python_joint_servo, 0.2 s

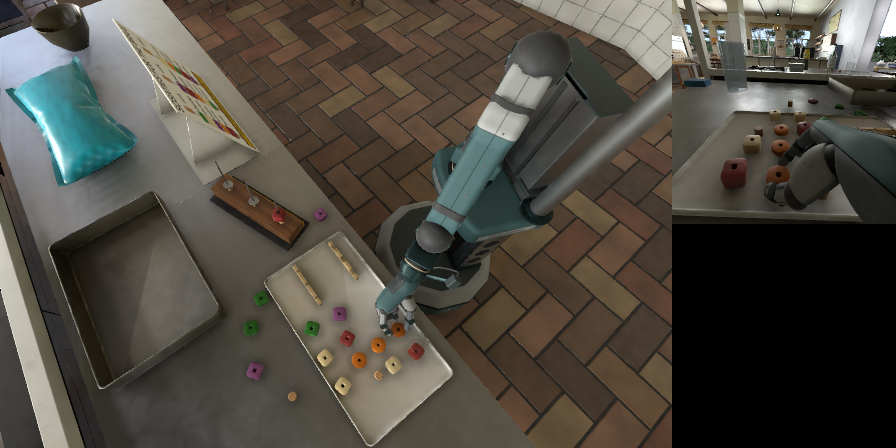R joints -43 10 128 -10 52, 426 392 20, -4 61 -79, 100 7 0, 15, tips 15 24 124, 15 66 125, 7 44 68. Torso joints 504. Camera 583 477 810, -9 -43 -90, -97 23 -1
arm.servo_j([-0.752, 0.175, 2.242, -0.167, 0.911])
arm.gripper.move(0.015)
arm.move_thumb(0.015, 0.024, 0.124)
arm.move_index(0.015, 0.066, 0.125)
arm.move_middle(0.007, 0.044, 0.068)
torso.move(0.504)

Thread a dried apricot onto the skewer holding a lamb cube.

arm.servo_j([-0.748, 0.141, 2.231, -0.123, 0.914])
arm.gripper.move(0.001)
arm.move_thumb(0.016, 0.036, 0.122)
arm.move_index(0.016, 0.055, 0.122)
arm.move_middle(0.007, 0.044, 0.065)
